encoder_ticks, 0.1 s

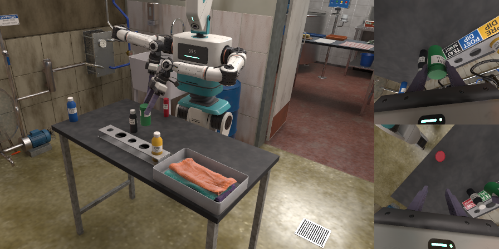R joints 109 41 -98 131 -81 92 -34, 332 -167 174, 9 -15 -99, 84 55 -1, 55. L joints 87 20 -86 98 66 -72 47, 534 -33 151, 41 -28 -87, 56 83 -1, 54. Torso joints 391. Base. Camera 1620 909 791, -76 -48 -45, -55 84 3
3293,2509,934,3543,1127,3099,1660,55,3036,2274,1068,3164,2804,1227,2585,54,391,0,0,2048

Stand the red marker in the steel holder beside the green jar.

3295,2427,923,3545,1148,3073,1847,55,3043,2220,1062,3034,2808,1247,2560,45,391,0,0,2048
